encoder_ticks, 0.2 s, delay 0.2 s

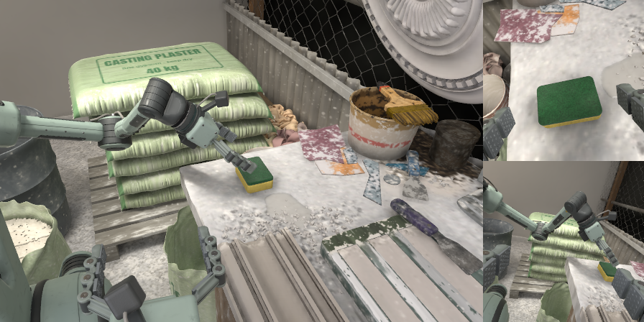R joints 11 38 33 122 -50 91 -34, 378 -225 959, 13 99 -7, 99 -13 1, 116. L joints 57 23 -45 117 -155 106 51, 624 82 834, 73 -1 -68, -2 -100 0, 116. Torso joints 204. Camera 365 -567 1320, 29 75 -59, 93 -36 0
2171,2484,2429,3439,1484,3083,1657,116,2694,2315,1538,3385,285,3252,2633,116,204

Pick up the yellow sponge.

2170,2483,2429,3439,1484,3084,1656,116,2702,2353,1478,3364,299,3182,2673,116,205
